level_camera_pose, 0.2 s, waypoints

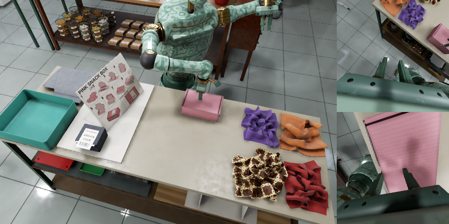R 191 1041 956, 3 100 6, -28 7 -96, 53. L 569 803 1261, 8 88 -47, -99 0 -16, 30. Base. Camera 1927, 0 78 62, 100 0 0
R548760489503600506472507404053 L642701565508588453401500484030 B500500500

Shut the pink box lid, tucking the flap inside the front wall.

R543750488504600509471510405054 L642701565509588454402500483030
